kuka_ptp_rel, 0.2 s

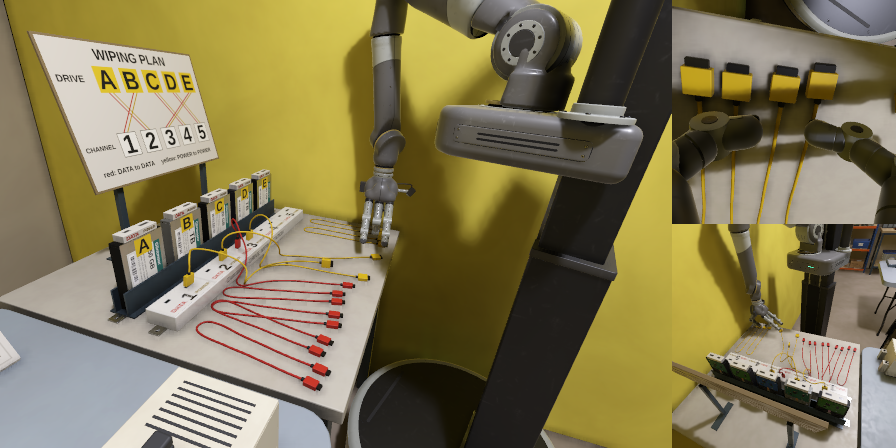R joints 13 59 -8 126 -75 -11 -52, 387 -115 34, -3 6 -100, -44 89 6, 31, tips 0 -28 158, 30 124 157, 0 26 160, -30 125 157. Torso joints 863. Base. Camera -53 755 454, 52 -76 -39, -80 -59 8

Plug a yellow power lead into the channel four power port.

PTP_REL {A1 -1.20, A2 2.85, A3 -0.84, A4 -1.93, A5 3.69, A6 -1.40, A7 -1.71}
